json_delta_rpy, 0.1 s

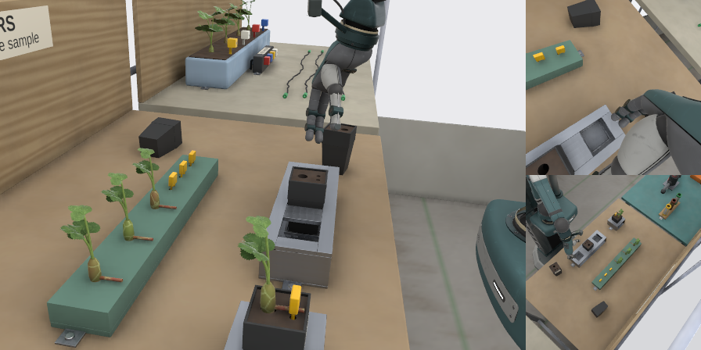R 410 -75 958, -2 52 -86, 36 -79 -49, 88, tips 15 -5 124, 22 98 126, 4 99 125. Base. Camera 372 654 1199, 16 -90 -41, -98 -20 5

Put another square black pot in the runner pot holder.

{"arm": {"position": {"x": -1.8, "y": -11.1, "z": 1.3}, "rotation": {"roll": 1.7, "pitch": 0.5, "yaw": -8.3}}}
